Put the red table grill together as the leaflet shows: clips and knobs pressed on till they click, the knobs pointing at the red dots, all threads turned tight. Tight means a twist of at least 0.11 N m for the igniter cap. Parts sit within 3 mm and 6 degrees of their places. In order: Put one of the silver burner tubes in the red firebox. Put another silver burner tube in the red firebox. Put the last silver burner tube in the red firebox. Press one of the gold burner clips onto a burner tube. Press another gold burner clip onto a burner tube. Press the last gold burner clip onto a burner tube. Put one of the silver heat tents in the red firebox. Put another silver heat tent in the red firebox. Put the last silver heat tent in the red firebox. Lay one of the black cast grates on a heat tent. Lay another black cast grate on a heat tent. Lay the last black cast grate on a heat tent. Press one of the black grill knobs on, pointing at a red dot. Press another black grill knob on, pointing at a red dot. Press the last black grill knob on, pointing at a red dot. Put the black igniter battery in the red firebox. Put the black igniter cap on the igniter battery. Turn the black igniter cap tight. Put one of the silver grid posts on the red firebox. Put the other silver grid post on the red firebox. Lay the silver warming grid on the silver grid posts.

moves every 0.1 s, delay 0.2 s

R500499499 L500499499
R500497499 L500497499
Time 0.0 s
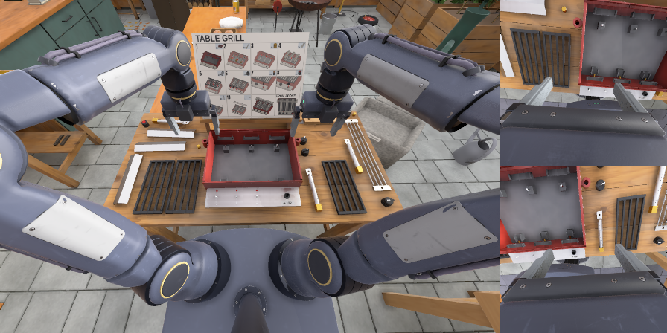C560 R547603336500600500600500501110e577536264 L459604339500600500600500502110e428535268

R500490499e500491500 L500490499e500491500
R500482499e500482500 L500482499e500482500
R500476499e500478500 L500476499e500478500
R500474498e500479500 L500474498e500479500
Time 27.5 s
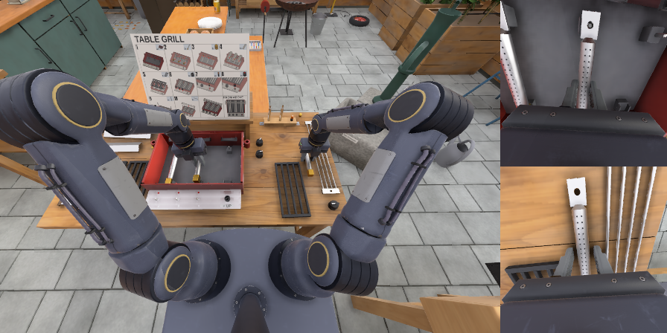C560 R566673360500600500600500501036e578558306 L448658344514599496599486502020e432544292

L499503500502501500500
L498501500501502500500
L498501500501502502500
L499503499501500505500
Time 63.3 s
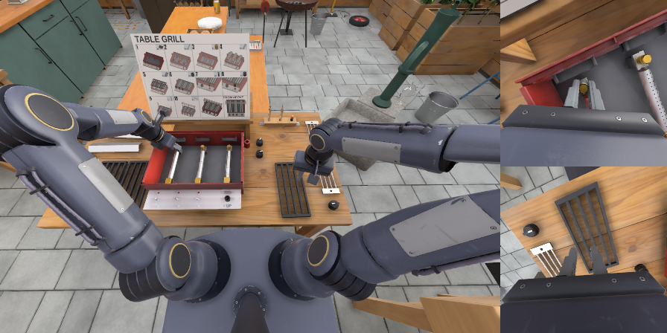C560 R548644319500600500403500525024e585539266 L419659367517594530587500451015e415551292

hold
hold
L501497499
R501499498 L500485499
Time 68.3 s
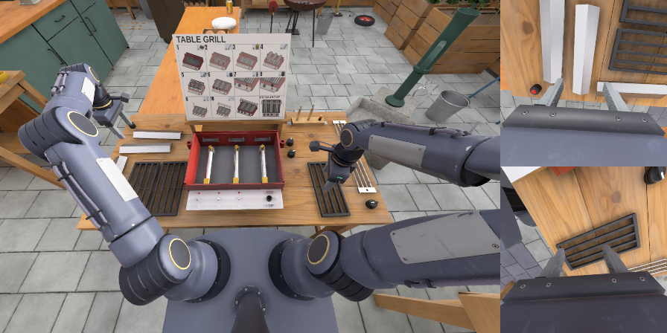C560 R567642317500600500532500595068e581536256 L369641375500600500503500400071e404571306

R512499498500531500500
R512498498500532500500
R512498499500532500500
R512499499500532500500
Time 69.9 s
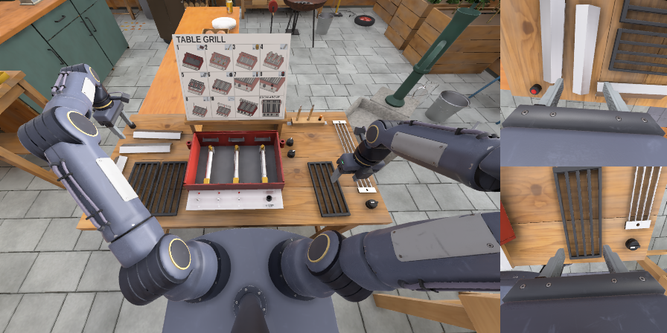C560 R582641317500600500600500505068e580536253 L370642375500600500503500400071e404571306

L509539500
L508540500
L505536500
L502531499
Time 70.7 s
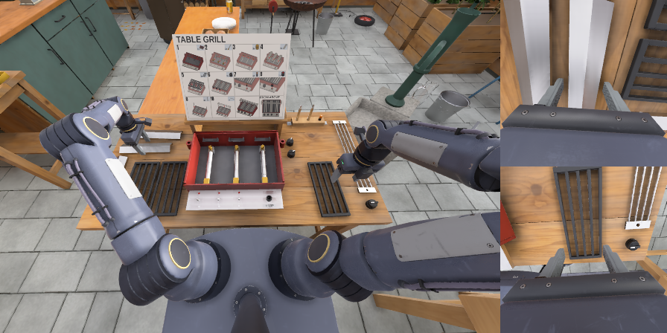C560 R582641317500600500600500505068e580536253 L375671376500600500503500400071e403579310

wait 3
L500499499500500500460
L500499499500500500460
L500499499500500500460
hold
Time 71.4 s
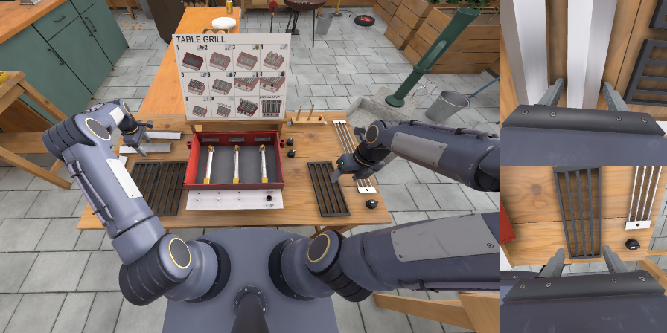C560 R582641317500600500600500505068e580536253 L375673376500600500503500400071e403580311

L501499499500500500460
L501499499500500500490
L501497499501500500490
L501487499501500500490
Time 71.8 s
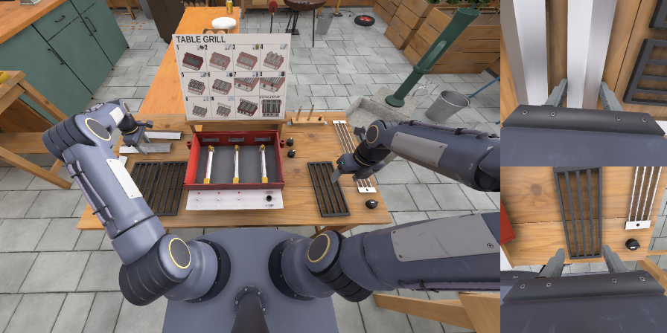C560 R582641317500600500600500505068e580536253 L375673376500600500503500400056e403580311

L502474498
L511463494500497500500
L522456488500494500500
L533457481499487500500
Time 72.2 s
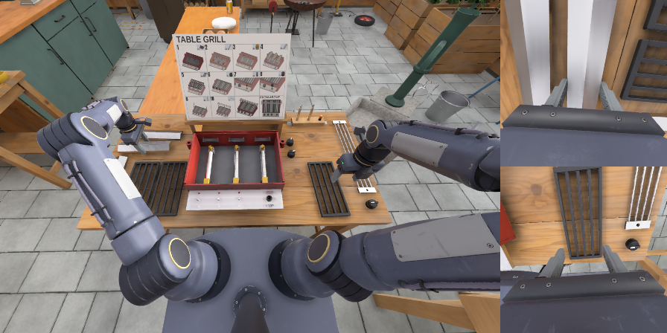C560 R582641317500600500600500505068e580536253 L376668375500600501503501400056e403577309

L542462476499480500500
L548466473500475500500
L551470472500474500500
L552474472499474499500
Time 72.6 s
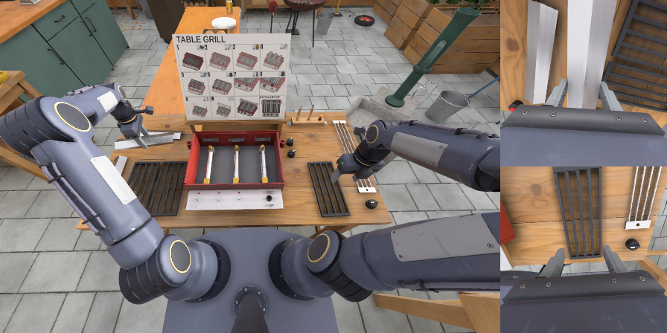C560 R582641317500600500600500505068e580536253 L389650368500600500522500402056e411559300

L554477473499474499500
L556480476499474499500
L558482479499474500500
L560485482500475500500
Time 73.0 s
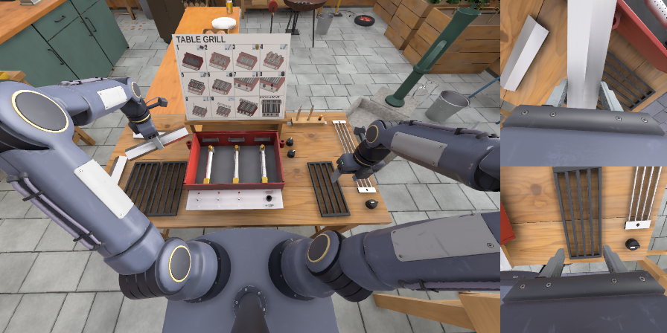C560 R582641317500600500600500505068e580536253 L411639357500600501558501419056e420545287

L561487485500475499500
L562489488500474499500e522492495
L563491491499474500500
L564494493500474500500
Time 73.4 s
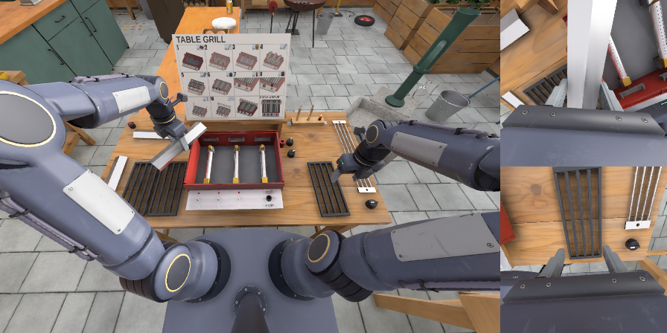C560 R582641317500600500600500505068e580536253 L437633349500600501585501447056e428538279

L563496496500475499500
L558497498500478499500
L553498499500482499500
L543499500500489499500
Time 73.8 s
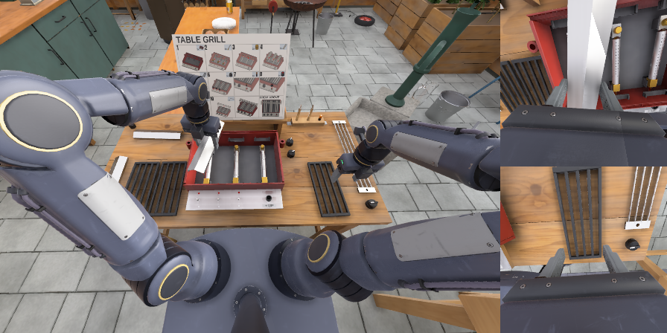C560 R582641317500600500600500505068e580536254 L464630346500600500598501483056e439537281

L531499500500495499500
L517499499
hold
hold
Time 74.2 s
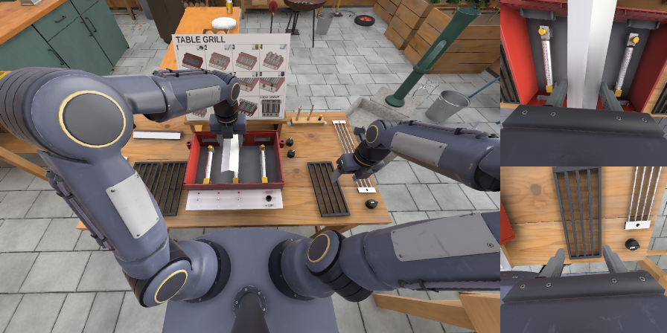C560 R582641317500600500600500505068e579536253 L484630347500600500600500501056e449538284

hold
hold
hold
hold
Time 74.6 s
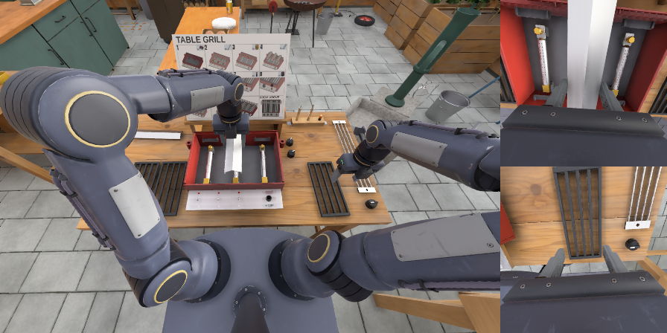C560 R582641317500600500600500505068e580536253 L485630347500600500600500501056e450538285

L498499499
hold
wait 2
L500510499501500499500
L500522499501500497500
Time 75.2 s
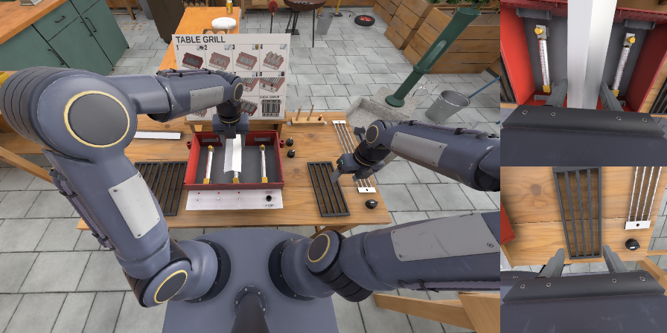C560 R582641317500600500600500505068e580536253 L485630347500600500600500501056e450538285

L500531500500500495500
L501534500500499493500
L501531499501499494500
L501525499501500496500
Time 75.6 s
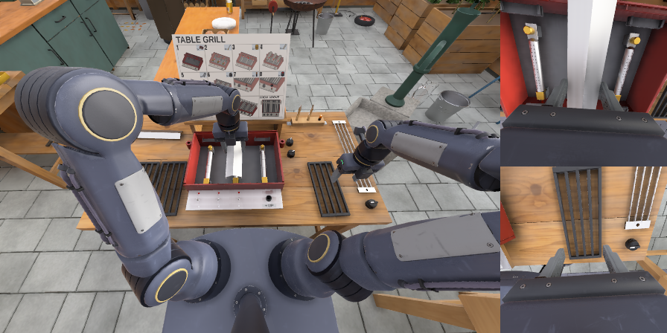C560 R582641317500600500600500505068e580536253 L485641347506600500600494502056e450540288

L500516499
L499510499500500499500
L497505499
L496501499
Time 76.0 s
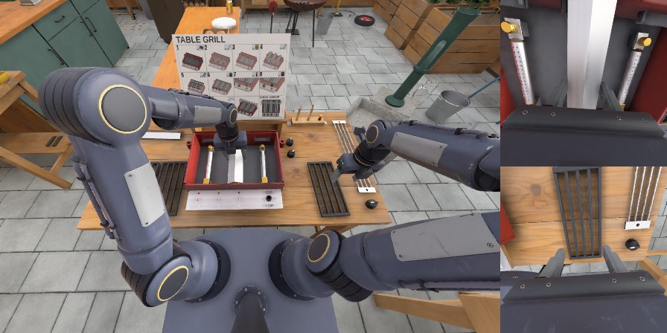C560 R582641317500600500600500505068e580536253 L485651347511599501599489502056e450542293

L497501499500500503500
L498503499500500506500
L499504499500500508500
L500503500500500507500
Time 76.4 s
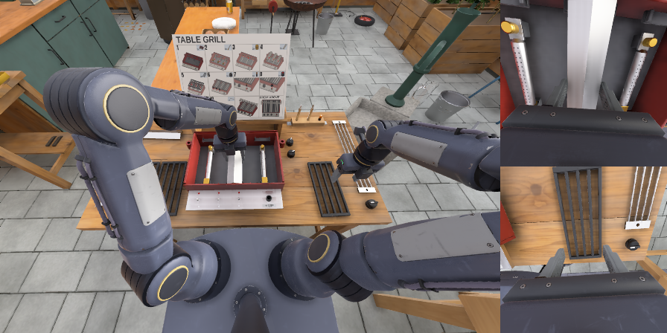C560 R582641317500600500600500505068e580536253 L485652347508600501600492502056e450543294

hold
L499500499501500501500
hold
hold
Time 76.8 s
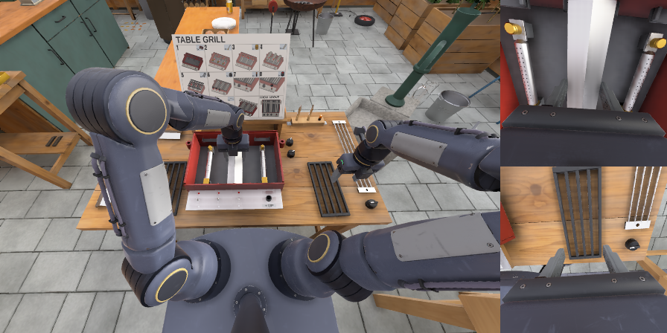C560 R582641317500600500600500505068e579536253 L484654347500600500600500502056e456544295

L499500499500500500515
hold
hold
L500500499
L500497499
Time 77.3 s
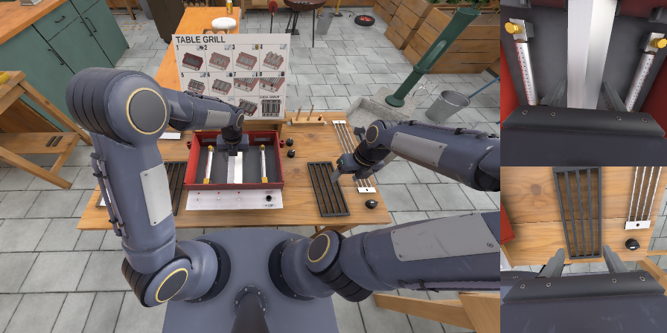C560 R582641317500600500600500505068e580536253 L484654347500600500600500502071e456544295

L500486499
L496474499
L481471496
L463475493
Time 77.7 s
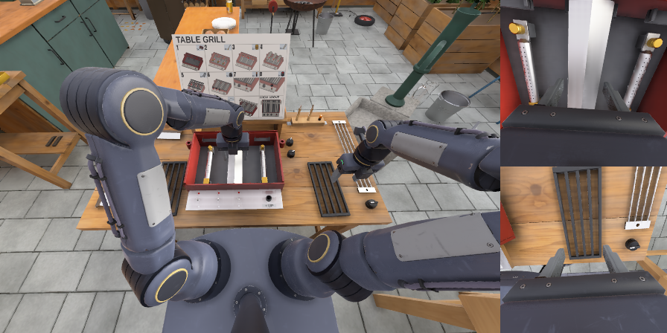C560 R582641317500600500600500505068e579536253 L484650347500600500600500502071e455543293

L448483491
L442491490
L439495490500499500500
L440497490
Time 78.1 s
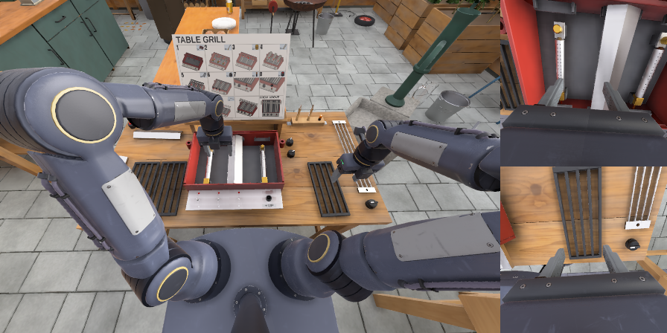C560 R582641317500600500600500505068e580536253 L467641344500600501600500502071e444538285

L440499489
L439500490500499501500
L440500490
L440500490
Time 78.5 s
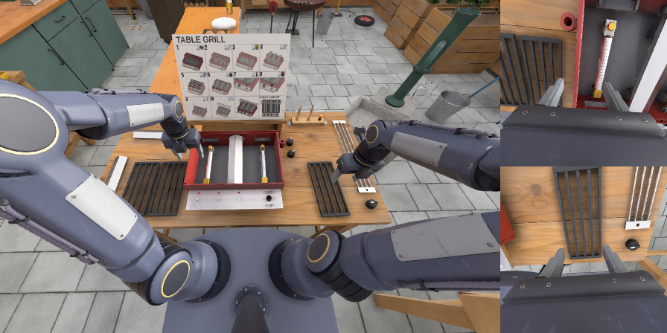C560 R582641317500600500600500505068e580536254 L441640340501600501600499503071e432537277

L439500490500499500500
L440500490
L440500490
L441500489500499501500
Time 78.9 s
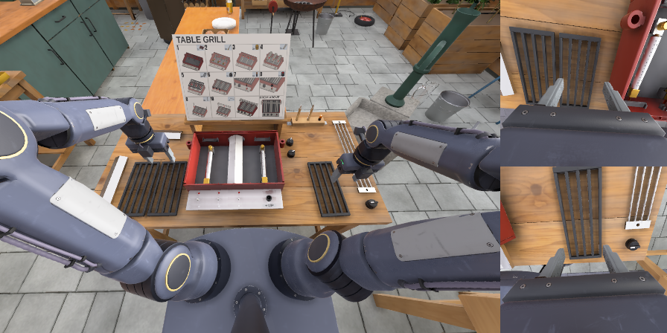C560 R582641317500600500600500505068e580536254 L414640336501600501600499504071e425537272

L440500489
L440500490
L438500490
L442500490500499500500
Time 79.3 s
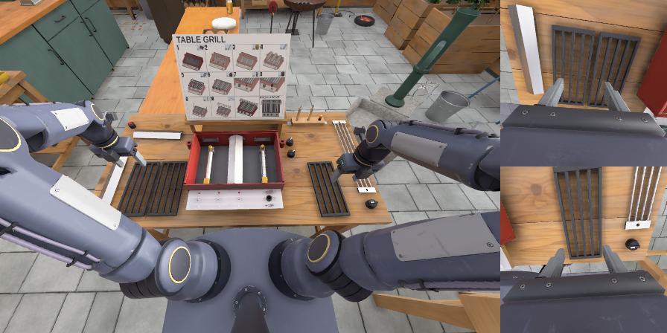C560 R582641317500600500600500505068e580536254 L388640332500600501600500505071e419539272

L446500490
L452500491
L460500493e488513514
L470499495500500501500
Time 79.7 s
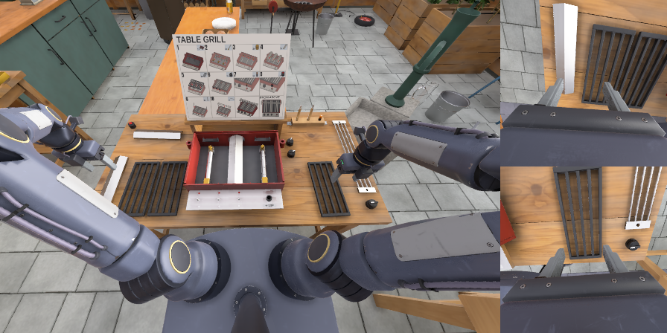C560 R582641317500600500600500505068e580536254 L364641328501600500600499506071e413544278

L485499497
L496499498
hold
hold
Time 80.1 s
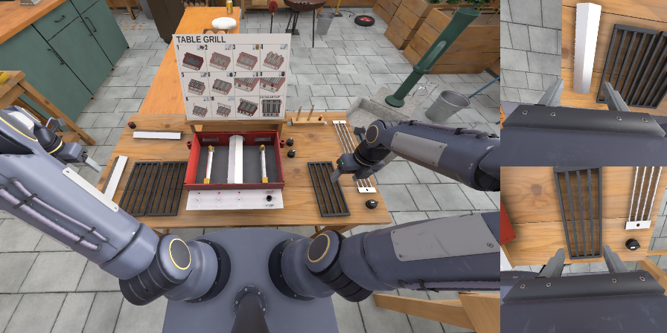C560 R582641317500600500600500505068e580536253 L353641326500600500600500506071e408548282

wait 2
L501499499
hold
L501499500
hold
L501499499
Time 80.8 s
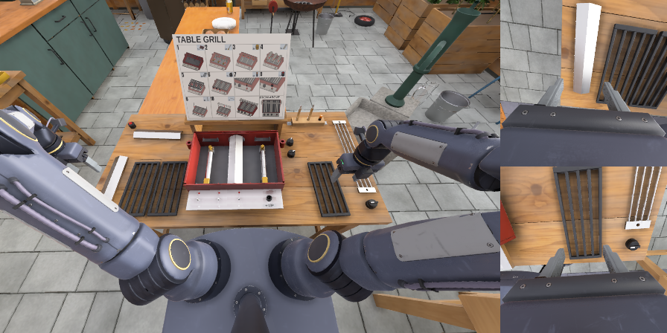C560 R582641317500600500600500505068e580536254 L353641326500600500600500506071e408548282

L501501499
L500509503
L500518507
L500528510
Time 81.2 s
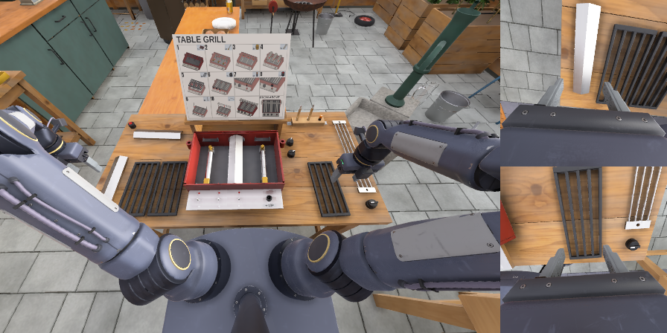C560 R582641317500600500600500505068e580536254 L353641327500600500600500506071e408548282

L499535510
L499539509
L500539507
L500535503
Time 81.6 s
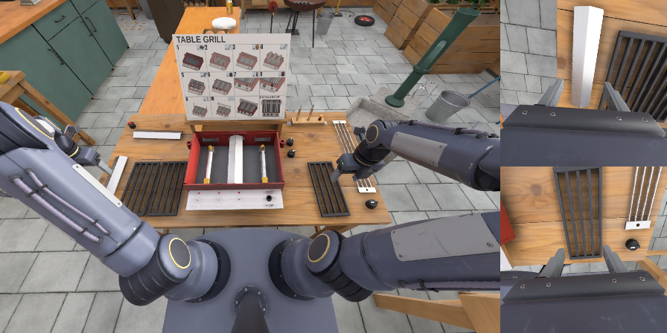C560 R582641317500600500600500505068e580536254 L353655331500600500600500506071e405554288

L501531501
L501523499
L501515499
L500507499
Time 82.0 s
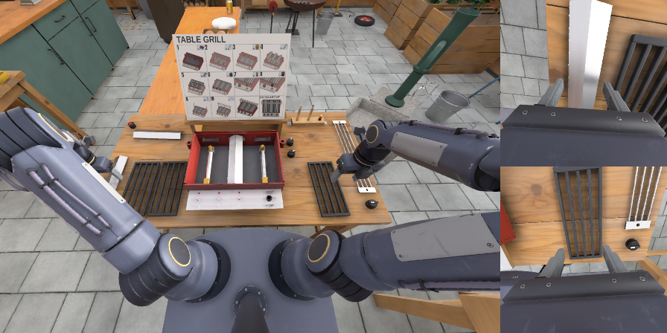C560 R582641317500600500600500505068e580536253 L353670333500600500600500506071e401562295

hold
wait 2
L500499499500500500460
L500499499500500500460
L501499500500500500460
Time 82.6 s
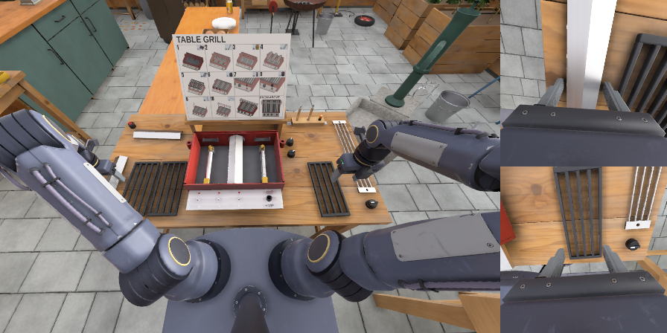C560 R582641317500600500600500505068e580536253 L353673333500600500600500506071e400564296

hold
L501499499500500500460
L500499499500500500490
L502493499500500500490
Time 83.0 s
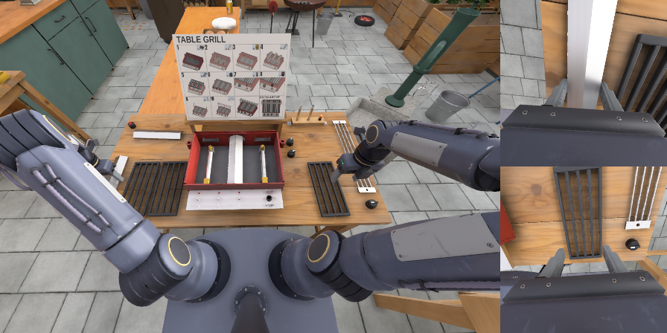C560 R582641317500600500600500505068e580536253 L353673333500600500600500506056e400564296

L505483499500500500490
L515475501
L531474503
L545476505
L554477507500501500500
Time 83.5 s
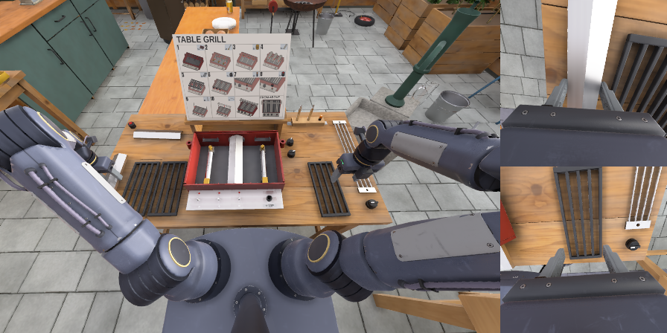C560 R582641317500600500600500505068e580536253 L356667333500600500600500506056e403560294

L558477507
L557478506
L558478507500501500500
L559478507
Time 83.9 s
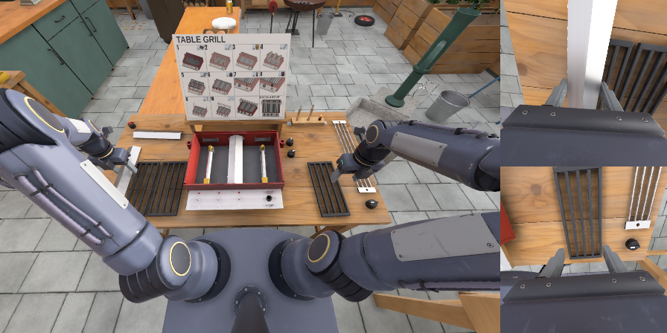C560 R582641317500600500600500505068e580536253 L378658336499600500600500505056e415548288

L559479507500501499500
L558479506
L557479506e520490491
L557479507500501500500e519492493
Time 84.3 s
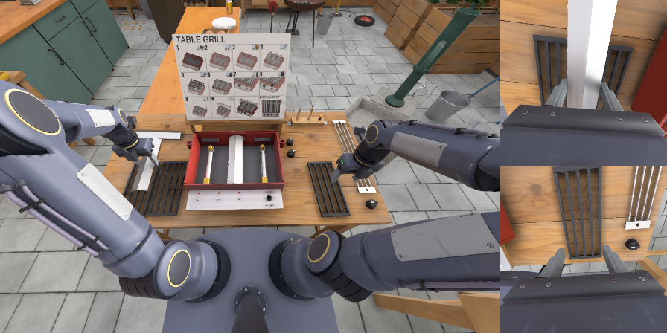C560 R582641317500600500600500505068e580536253 L403648339499600501600501504056e424541282

L559479507
L558480506500501499500
L556480506500501499500
L550481506
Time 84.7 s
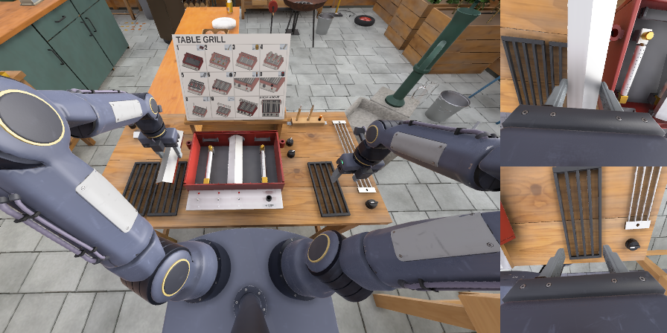C560 R582641317500600500600500505068e580536254 L428640343499600501600501503056e432537277

L543484505
L533488503
L522492502
L509496501
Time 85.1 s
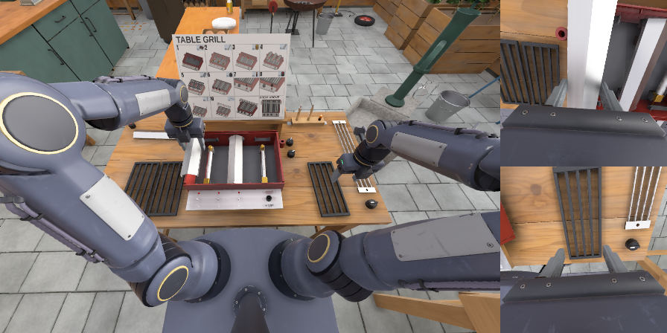C560 R582641317500600500600500505068e580536253 L450632345500600500600500503056e438536277

hold
L499499499500501500500
hold
hold
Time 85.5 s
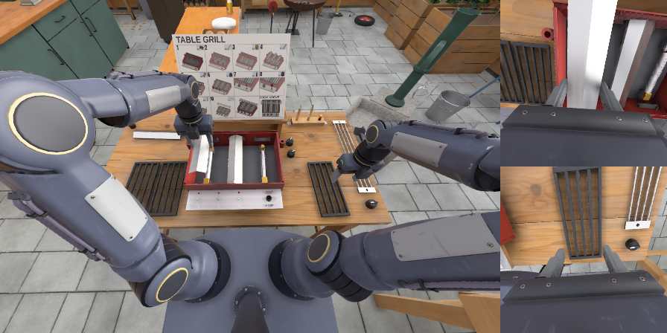C560 R582641317500600500600500505068e580536253 L456630346500600500600500503056e440536278

hold
hold
L499499499
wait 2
L499499499
hold
L499501499
L499510499500500502500
L499521499500500503500
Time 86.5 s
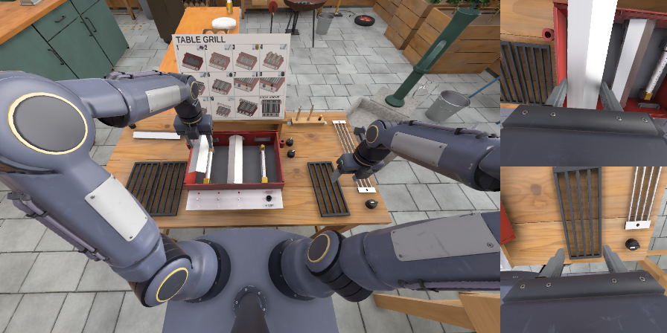C560 R582641317500600500600500505068e580536253 L456630346500600500600500502056e440536278

L499530499500500505500
L497535498500500507500
L498532499500500506500
L499525499501500504500
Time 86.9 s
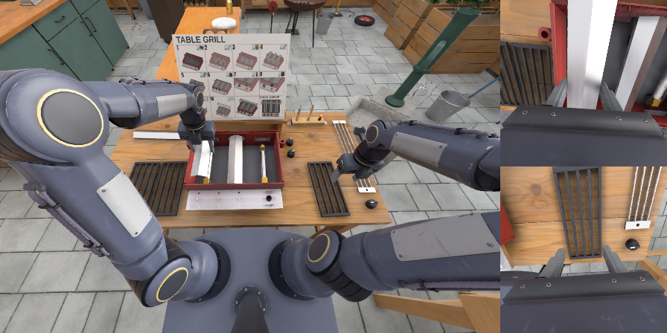C560 R582641317500600500600500505068e580536254 L455639346495600500600505502056e443537282

L499516499
L500510498
L501504499500500500500
L502501499
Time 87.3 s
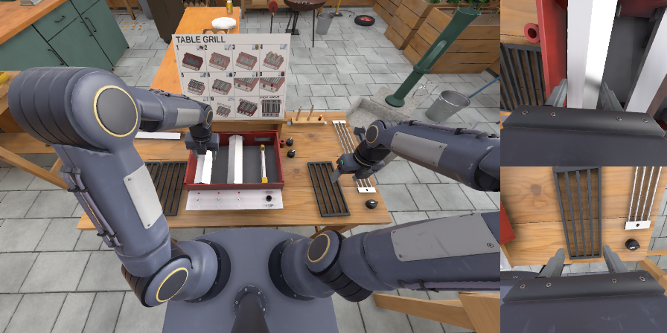C560 R582641317500600500600500505068e580536253 L455651346489599500599511502056e449540289

L502502499500500497500
L501503499500500493500
L499504499500500492500
L499503499500500493500
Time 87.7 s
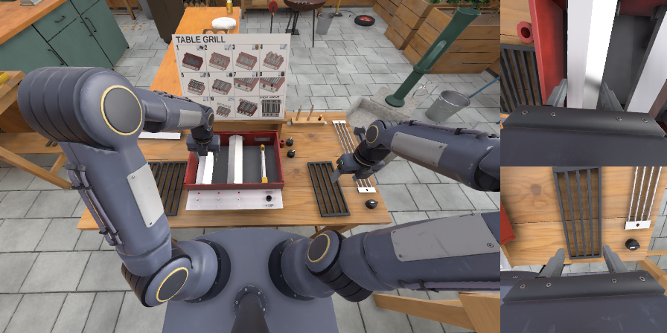C560 R582641317500600500600500505068e579536253 L456652346490600500599510502056e449541290

L500502499500500496500
hold
hold
L500501499500500500515
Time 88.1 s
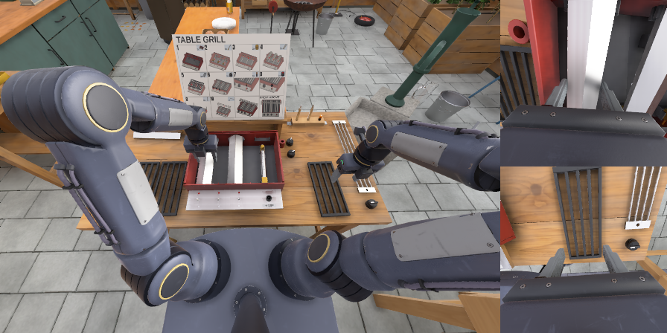C560 R582641317500600500600500505068e580536254 L456654346500600500600500502056e444541290

hold
hold
hold
hold
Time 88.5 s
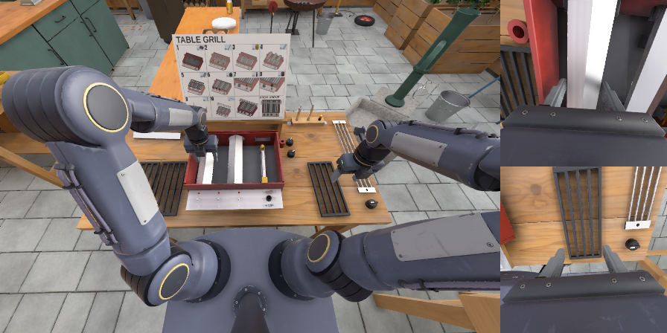C560 R582641317500600500600500505068e580536254 L456654346500600500600500502068e444541290

hold
L499492499
L499479499
L494468504501498500500
L485462512501494500500
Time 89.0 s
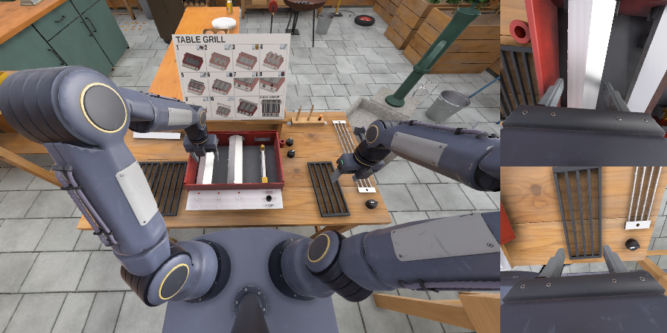C560 R582641317500600500600500505068e580536253 L456652346500600500600500502071e444541290

L475467521501486500500
L465476529502476500500
L461486532503470501500e504507513
L459491533504468502500e507509519
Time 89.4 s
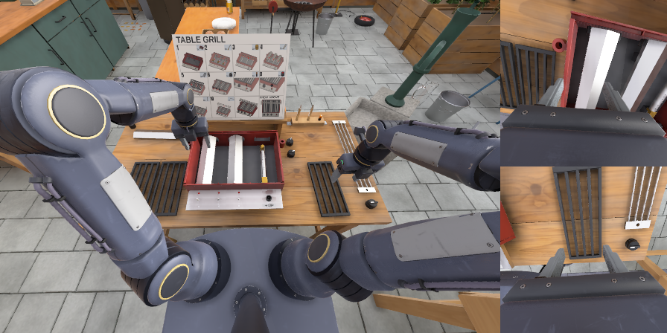C560 R582641317500600500600500505068e580536254 L448637353500600502598500517071e440538285

L459494534504467502500
L458497534503467502500
L458500533503468503500
L457501534503467503500
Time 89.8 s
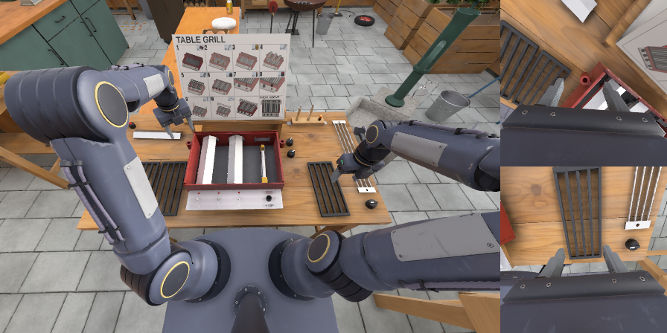C560 R582641317500600500600500505068e580536253 L430634368495600506579500562071e442542292

L459501533503467503500
L458502533502467504500
L460504531502470504500
L462507530502473503500
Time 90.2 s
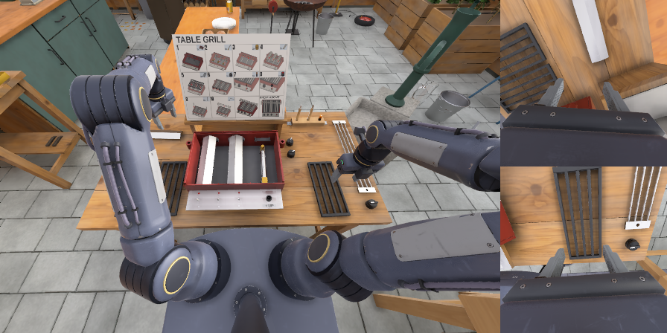C560 R582641317500600500600500505068e580536253 L412634383488599505539500592071e442553306

L468509524501480502500
L477513518501490502500
L487511511501497501500
L494505504
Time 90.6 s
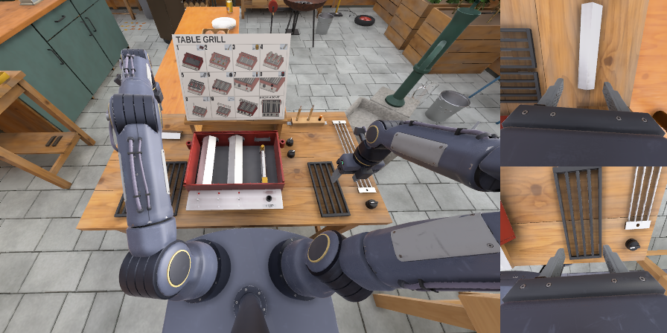C560 R582641317500600500600500505068e580536253 L397638395483599500505501600071e437572321

hold
hold
hold
hold
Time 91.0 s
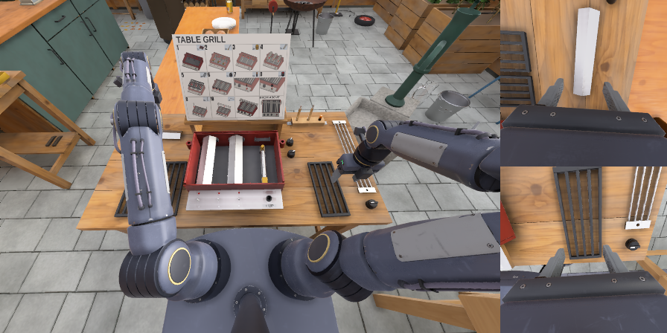C560 R582641317500600500600500505068e580536253 L394640397483599501504500600071e433578324

hold
L501499499
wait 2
L500499498
hold
L499500499
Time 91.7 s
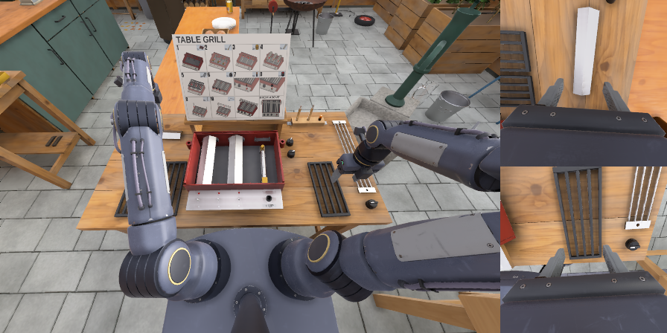C560 R582641317500600500600500505068e580536253 L395640397483598501504500600071e434578324

L494508499
L488517500
L482526500
L479533500
